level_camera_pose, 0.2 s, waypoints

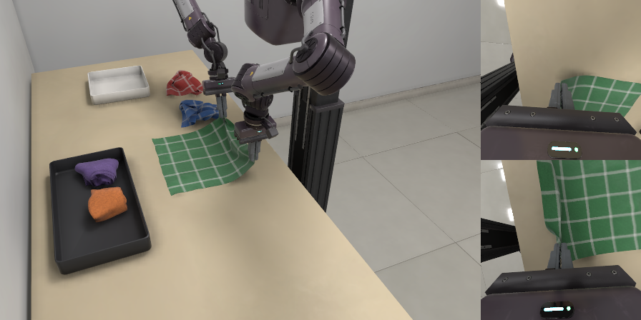R -60 725 1244, 10 93 -35, -96 0 -27, 2. L 39 724 996, -3 100 7, -93 0 -38, 2. Base. Camera 803, 0 60 80, 100 0 0
R485681561510593465404500473002 L510681499497600507407500462002 B500500500

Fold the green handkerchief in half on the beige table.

R488682562509594466403500474003 L513682500497600507407500462003
